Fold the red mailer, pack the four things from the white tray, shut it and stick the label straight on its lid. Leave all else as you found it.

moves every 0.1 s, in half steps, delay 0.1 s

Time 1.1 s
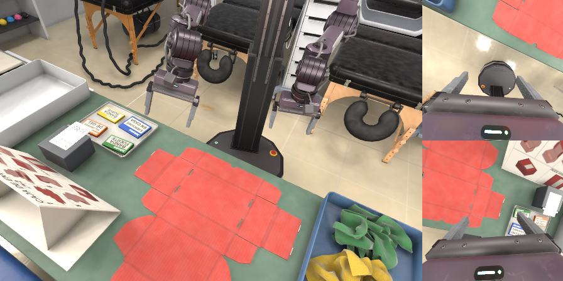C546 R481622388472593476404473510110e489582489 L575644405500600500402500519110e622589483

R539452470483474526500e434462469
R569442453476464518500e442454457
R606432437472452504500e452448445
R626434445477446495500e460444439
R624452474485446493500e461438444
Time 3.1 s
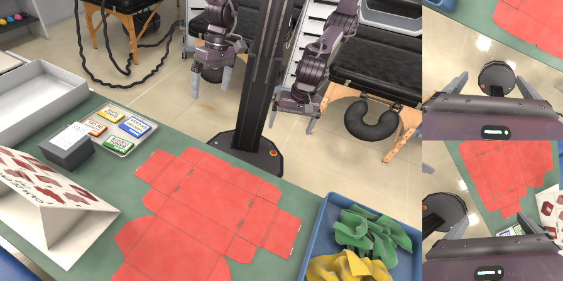C546 R509613407493597477427479434110e456535466 L575644405500600500402500519110e622589483

hold
hold
hold
R503498503
R505496504
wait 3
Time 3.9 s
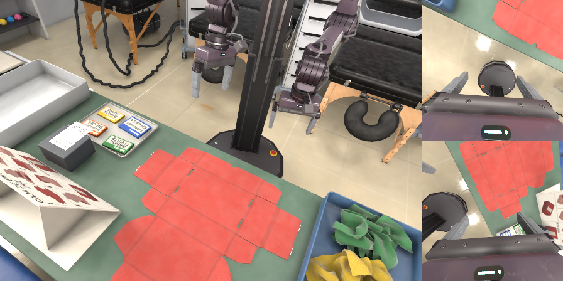C546 R509613408493597477428479434110e456535466 L575644405500600500402500519110e622589483

L501498496498500499500
L500492481492502500500
L495478456482506498500
L489462429469510499500
L480448410460516500500
L471434399454520500500e541486431
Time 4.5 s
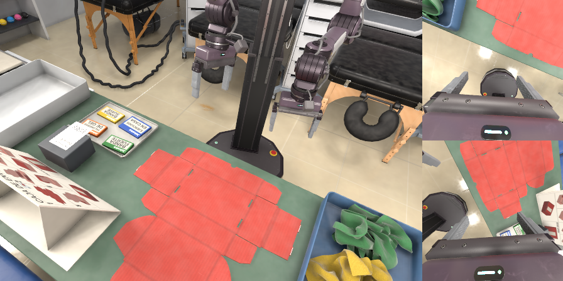C546 R509613408493597477428479434110e456535466 L573638393501598482403505524110e626588475

L463420398449524503500e553476418
L458414407450530507500e556466415
L456418426457534510500e556454415
L464430449467538511500e560444414
L481448473481538509500e563434419
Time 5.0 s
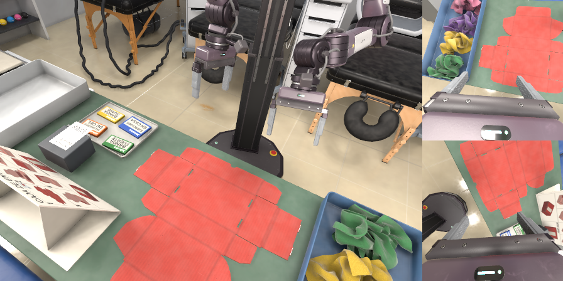C546 R509613407493597477428479434110e456535466 L561617368486582444412516545110e642577452

L509472497495534503500e564424428
R501498503 L543490511509528499500e563418438
L575504521521518492500e562416450
L602510530527508487500e556418463
L617510535532498485500e550422474
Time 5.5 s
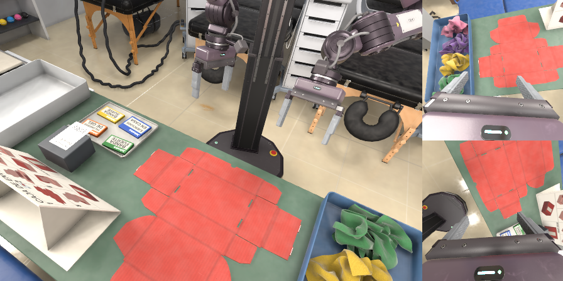C546 R509613407493597477428479434110e456535466 L571613368474584452426514566110e660555437

L623506536533490483500e541432482
L617500535529486482500e535442490
L599496533526486485500e525456495
L573494527520488490500e516468497
L545496518511490493500e506482495
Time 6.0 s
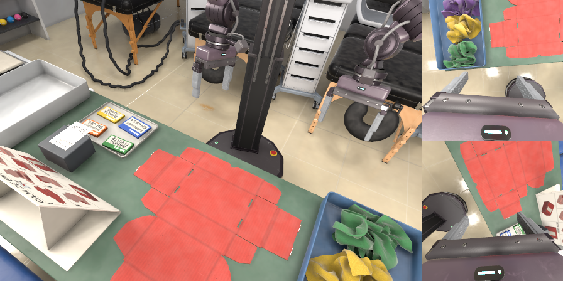C546 R510613407493597477428479434110e456535466 L601613377490596474421508561110e670541435

L518498510506496495500
hold
L499498502
hold
hold
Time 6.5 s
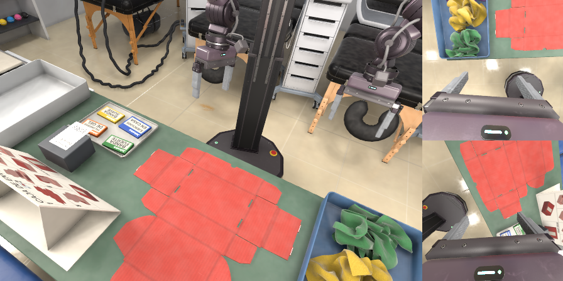C546 R510613407493597477428479434110e456535466 L605613378493597477420508559110e671540435

hold
L501498504
L500496506
hold
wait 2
B504500497
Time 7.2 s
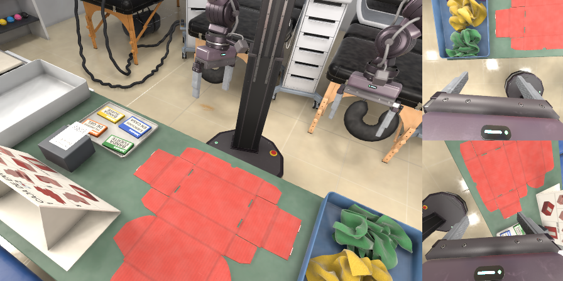C546 R510613407493597477428479434110e456535466 L605613379493597477420508559110e671540435

B511499491
B521498483
B529497477
B536496472
B540495468
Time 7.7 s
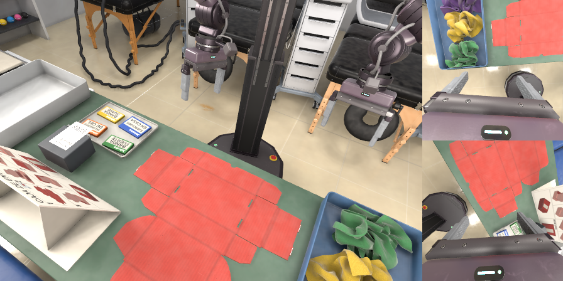C546 R501613402491597478424479439110e451535463 L594613367491597478423508564110e664540423

B542494466
L500496506 B541495467
B538495469
B533496473
B527497478
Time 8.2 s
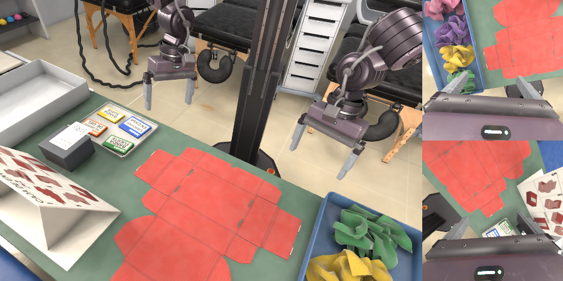C546 R477613389489597479416479449110e436535458 L565613342489597479433508574110e641540386

B519498485
B509499492
hold
hold
hold
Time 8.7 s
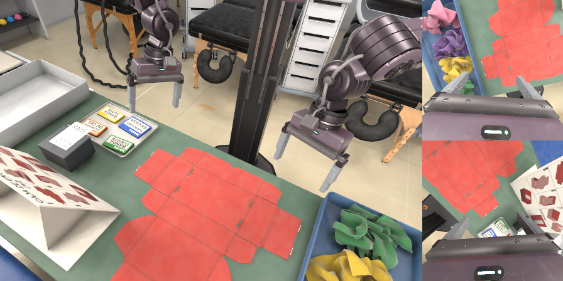C546 R472613388488597479415479452110e432535457 L559613339488597479435508576110e636540379

hold
hold
hold
hold
hold
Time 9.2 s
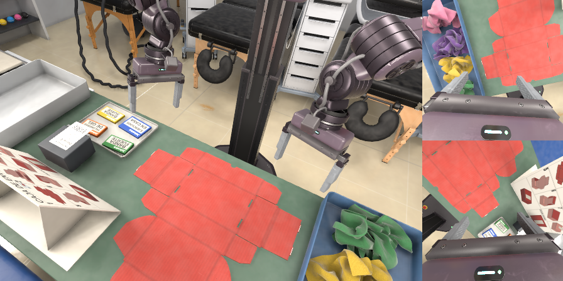C546 R472613387488597479415479452110e433535457 L559613338488597480435508576110e636540379

hold
R501502503 L501502504
R499514502e501516496 L499514502e492516498
R499528502e501530496 L498528499e495530496
R499538502e501540496 L499538502e494542498
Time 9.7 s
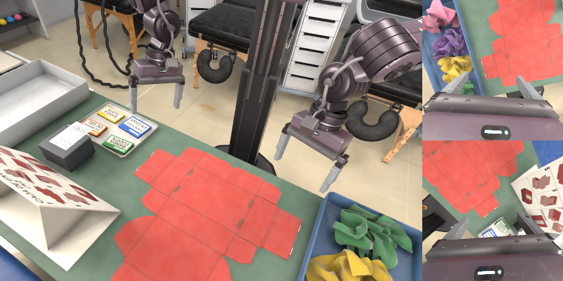C546 R472617388488597479415479452110e433539456 L559617338488597479435508576110e636543379

R500546500e503546499 L499546502e496546499
R501550503e503546499 L501550503e496546499
R501546504e503544499 L503546503e496544499
R501538503e501540496 L501538504e496542499
R501538503e501542496 L499538502e494542498
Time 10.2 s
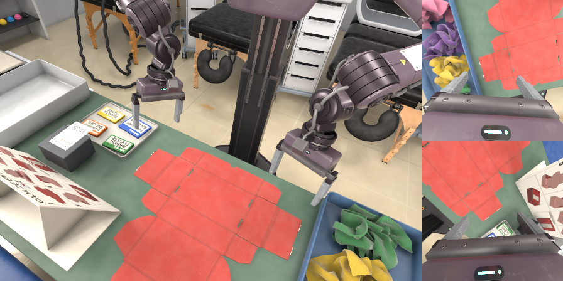C546 R472629387488597479415479452110e433551457 L559630338488597479435508575110e636555379

R501540503e501542496 L499538502e494542498
R499538502e501540498 L501536503e496542499
R499536502e501540498 L501536503e496540499
R501536503e501540498 L501538503e497540497
R501540503e501542496 L501540503e495542496
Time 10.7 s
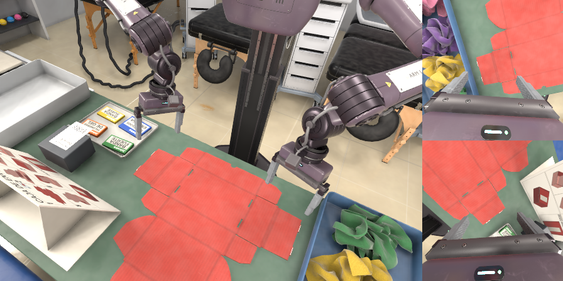C546 R472640387488597479415479452110e433562457 L559641338488597479435508576110e636566379

R499538502e501542496 L499536502e495542496
R499526502e501536496 L499526502e495538496
R501512503e501520496 L499512502e497522497
hold
hold
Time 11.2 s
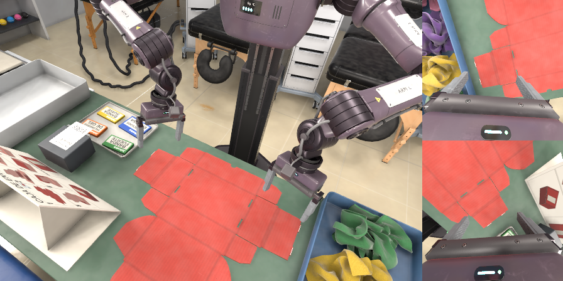C546 R472647387488597479415479452110e433569456 L559647338488597479435508575110e636574379

hold
hold
R498504499498504499460 L498504499500498500460
R488522484495522494460e502498494 L490522484499492504460
R479540466490542491460e505502489 L483540467498486506460
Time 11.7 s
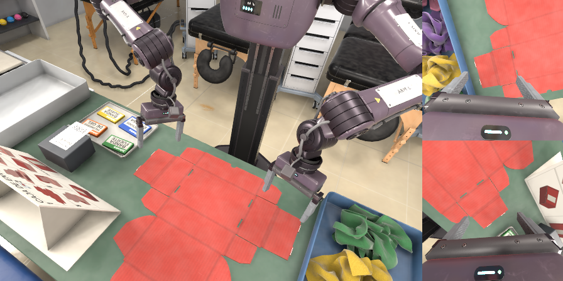C546 R471649386488597479411480458110e433569456 L558649336487597479433507574110e635575379

R476548457488550490500 L477550459498484508500
R477552459487552488500 L475550459498482508460
R477550459487552488460 L477548459496482507460
R477548461487552489460 L478548462496482507460
R477548461487552489460 L478550462496484507460
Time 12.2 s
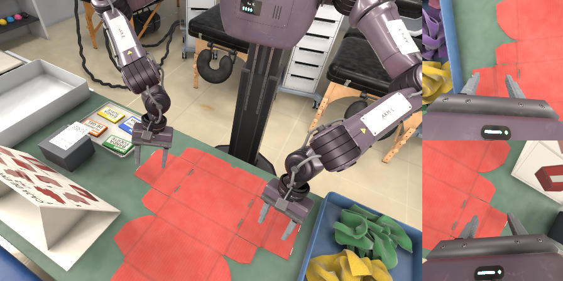C546 R464663374487596474401488508051e436576454 L552663325485596475421504561044e626581378

R477550461487552489460 L477548459496484507460
R475550459487552489463 L479548460498482508470
R478548462487546489500 L480548462498484508500
R488536479492528493500 L488536477496490505500
R497524495496510499500 L497524497
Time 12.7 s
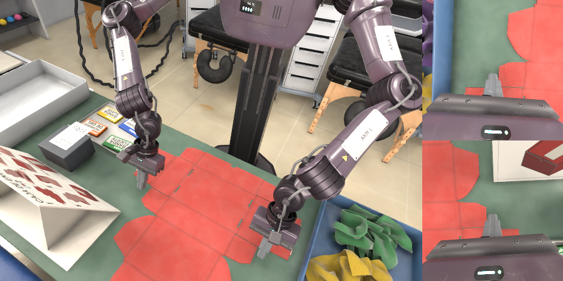C546 R458676364484594471413500549000e443584451 L546676314484594471413500550000e616587378

R501518503 L501518504
R501518504 L501518504
R499512502 L499512502
hold
hold
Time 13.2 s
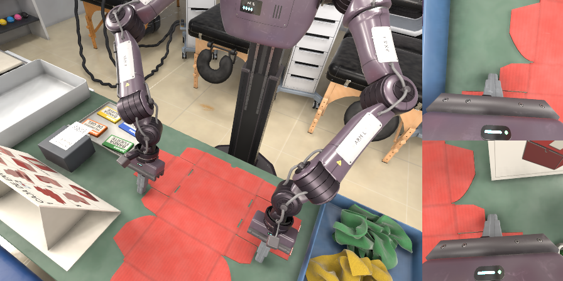C546 R458680364483594470413500549000e444586451 L546680315483594470413500549000e615588379

R509502497 L492502506
R518502495 L488502511
R523502505 L493502523
R523502520 L505502531
R523502534 L516502536
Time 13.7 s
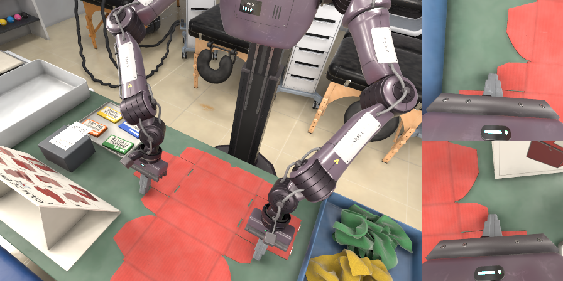C546 R461680364482594470413499550000e444586451 L545680317484594469413501549000e617589380

R526502537 L518502541e522498505
R519502527 L511502533
R513502512
R508498502 L498496508
R508490500 L496490507
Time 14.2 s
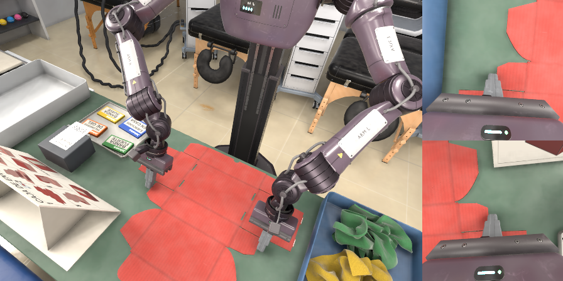C546 R464680369482594470413499550000e443587454 L548680322484594469413501549000e621588381

R509478499 L494478506
R511468497 L491468508
R516462495 L486462510
R519460491 L482462511
R524462489 L475462513
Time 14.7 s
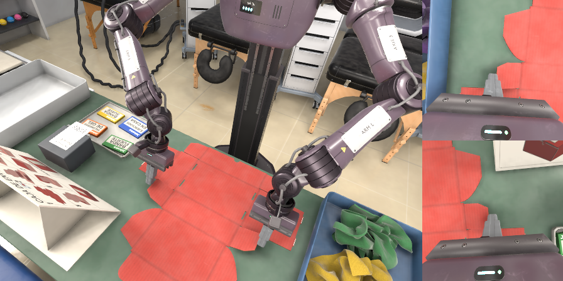C546 R466672369482594471413499550000e442585453 L547672323484594469413501549000e622586380

R523470488499500496500e505490483 L477470514503500503500
R504492499493500487500 L495490503507500513500
R482514511488498477500 L518514491512502523500
R474534517486498472500 L527532487515500526500
R479540512483500474500 L522540490514500528500
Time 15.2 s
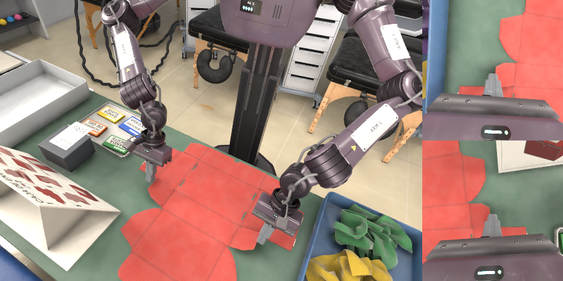C546 R465671369493594466414511549000e439584457 L547671323474594476414489549000e625586380

R494536506484500476500 L509538499513500525500
R504526499488500479500 L496526505510500522500
R513512493491500482500 L485510508507500517500
R518498491490500484500 L484500512508500515500
R519484491489500482500 L481484513510500520500
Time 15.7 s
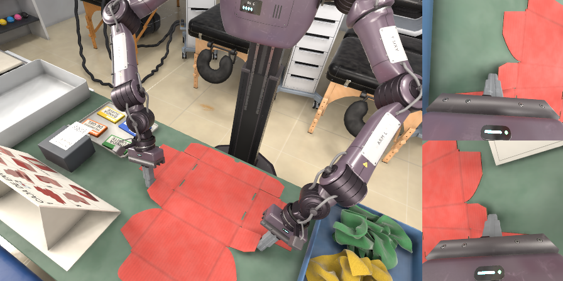C546 R465678368512588454419535546000e437587467 L547678322455588486418465546000e626589383

R526472491485500474500 L478470518513500525500
R533466487484500472500 L470466522516500528500
R536468484486500472500e498502508 L466470521516502528500
R535472482488500477500e501502498 L467474519512500521500
R535478482492500487500 L466480521507500513500
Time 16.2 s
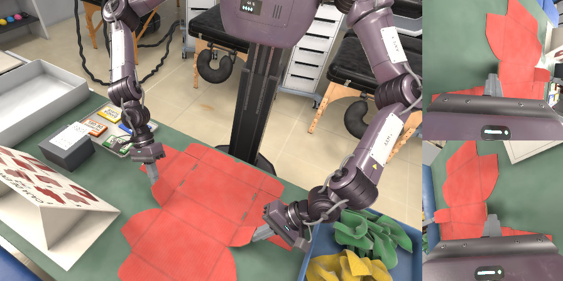C546 R473671364531576444430558540000e436587472 L539671327436576497429442540000e627591385

R540488481497500497500 L461486523
R544498480503498505500 L460496527497500497500e485502493
R542506480507500513500 L461506525493500487500e479502493
R538514480509500518500 L462514522489500482500e471506493
R533522483512500521500 L466522521488500477500e466510494
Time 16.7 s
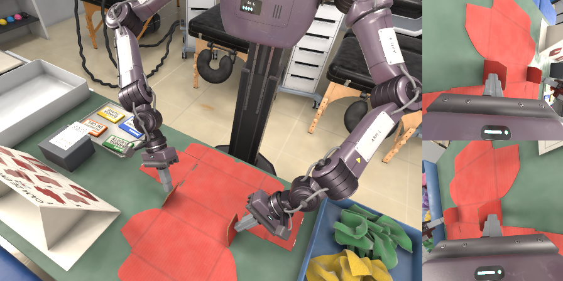C546 R484671358526580446426553542000e440590463 L529671333440580495426447542000e624592384

R529528486514500523500 L473528519487500475500e463510492
R524530489513500525500 L476530516487500475500
R519528491513500525500 L481528513486500477500
R512516495507500517500 L489518509490500484500
R504502501503500505500 L499502504
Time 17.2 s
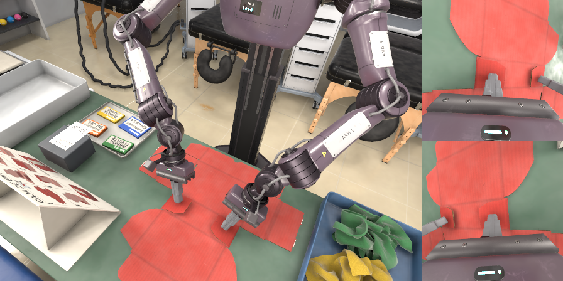C546 R489678355508589456417531547000e449592450 L523677336458589484417469547000e616594383

R493484508499500496500 L509484499503500503500
R479462514496500492500 L522462490504500508500
R461454523497500495500 L540454481503500505500
R456460534e463474530 L552460481
R457478558503500505500e465474539 L571476495497500495500
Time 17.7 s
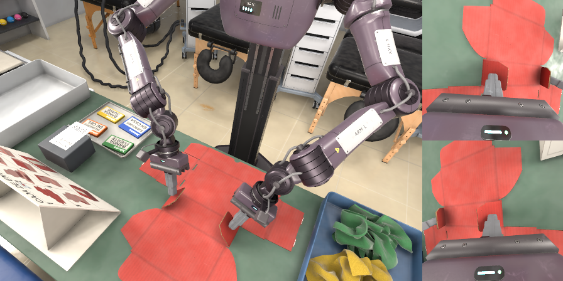C546 R482669360511588455418534546000e441588458 L531670332456589486418466546000e623590383

R465492583507500513500e468482549 L588492515493500489500
R488502599510500516500e475490547 L591502543490500484500
R509508604509500518500e484496537 L583508564491500482500
R518510602510500520500e491500529 L577510570491500481500
R518510602511500518500e497502524 L577510570490500480500
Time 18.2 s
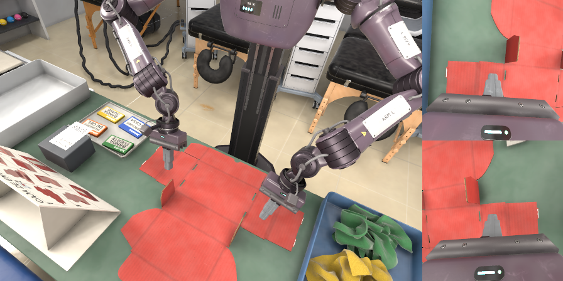C546 R480670386497592462414517548000e435585470 L554670344469593478414483548000e642585389

R518510602511500518500e500506521 L575510568489500482500
R519514600511500518500e503510518 L575512570491500482500
R523524593508500515500e505514516 L568524572492500485500
R526536584505500510500e505514518 L555536565495500490500
R516538549503500505500 L531538541497500495500
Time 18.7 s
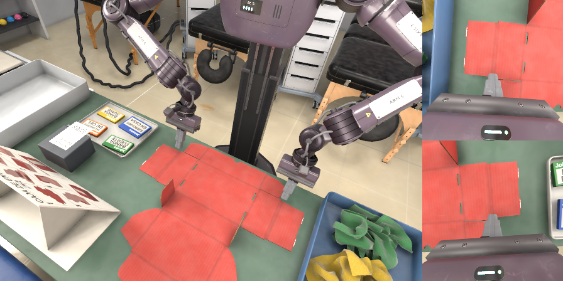C546 R486676412484594470413501549000e435587477 L573676363483594471413499549000e655578398

R505530516 L508530513
R500518500 L499516502
L498504499
R500502500500500500500
hold
R501502498 L497502501
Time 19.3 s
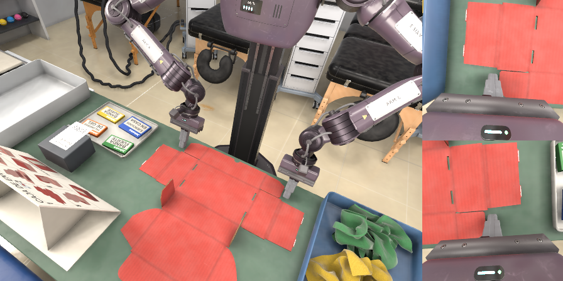C546 R487680414483594470413500549000e435588477 L574680364483594470413500549000e655580398

R508502494 L491502503
R516502490 L483502507
R514496490 L483496507
R509490492 L488490505
R506478495 L493478502
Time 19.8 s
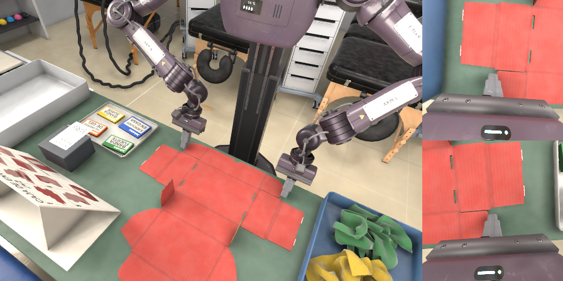C546 R488679412482594471413499549000e437590475 L573679365484594470413501549000e654581398

R509468497 L491468508
R514462496 L486462512
R519462493e510508480 L481462513
R524464489 L477464514
R523470488499500496500 L477472514503502503500
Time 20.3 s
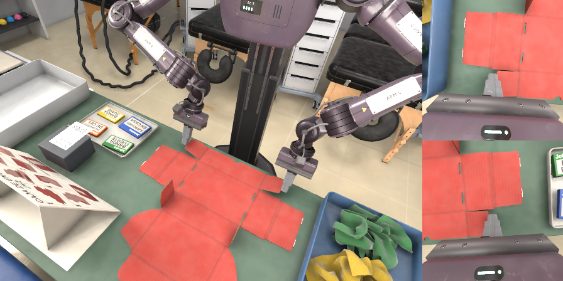C546 R491671411482594471413499549000e439592472 L570671366484594469413501549000e654579397

R506490500495500488500 L494492505507502511500
R484512512490500480500 L517512493510500520500
R476530516485500474500 L524528489513500525500
R477538514483500474500 L522538490514500528500
R487536507482500476500 L510538495513500525500
